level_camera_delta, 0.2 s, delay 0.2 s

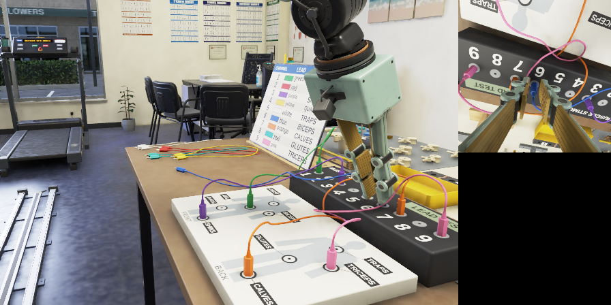R 267 236 658, 36 91 21, -50 0 87, 21. Base. Camera 1117, 0 25 97, 100 0 0

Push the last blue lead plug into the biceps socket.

R463433495500500501501 B500500500
